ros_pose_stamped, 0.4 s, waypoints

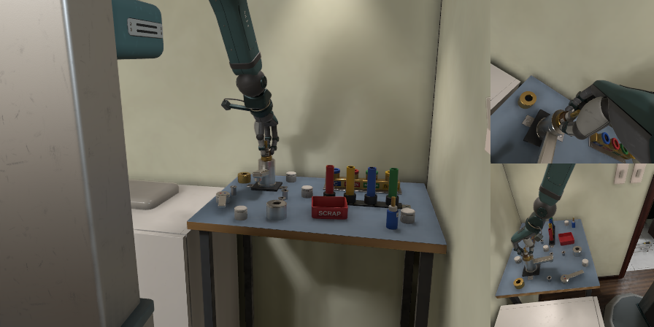R 692 -168 963, 0 0 -100, 96 -28 0, 18, tips 15 29 124, 22 63 125, 4 60 125. Base. Camera -522 -373 1231, 95 21 -24, 21 -98 -3
pose: {position: {x: 0.6923, y: -0.1682, z: 0.9629}, orientation: {x: 0.799, y: 0.601, z: 0.000, w: 0.001}}
gripper: {position: 0.0176}
thumb: {thumb_x: 0.0155, thumb_y: 0.0289, thumb_z: 0.1242}
index: {index_x: 0.0215, index_y: 0.0627, index_z: 0.1254}
middle: {middle_x: 0.0041, middle_y: 0.0602, middle_z: 0.1253}
base: {forward: 0.0000, left: 0.0000, turn_left: 0.000}

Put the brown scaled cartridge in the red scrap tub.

pose: {position: {x: 0.6923, y: -0.1682, z: 0.9829}, orientation: {x: 0.799, y: 0.601, z: 0.001, w: 0.001}}
gripper: {position: 0.0026}
thumb: {thumb_x: 0.0173, thumb_y: 0.0502, thumb_z: 0.1175}
index: {index_x: 0.0202, index_y: 0.0472, index_z: 0.1202}
middle: {middle_x: 0.0043, middle_y: 0.0536, middle_z: 0.1227}
base: {forward: -0.0001, left: 0.0000, turn_left: -0.001}
